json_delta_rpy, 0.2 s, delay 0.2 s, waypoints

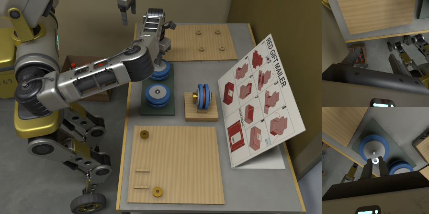R 459 37 114, 0 0 -100, 64 -77 0, 19. L 400 322 141, 0 0 -100, -58 -82 0, 83. Base. Camera 269 -777 909, 15 58 -80, 97 -25 0

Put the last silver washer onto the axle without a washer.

{"right": {"position": {"x": 10.5, "y": 9.4, "z": -8.6}, "rotation": {"roll": -0.1, "pitch": -0.2, "yaw": -0.2}, "grip": 0.12}, "left": {"position": {"x": -0.2, "y": -0.4, "z": -0.2}, "rotation": {"roll": 0.0, "pitch": -0.3, "yaw": 0.7}}}
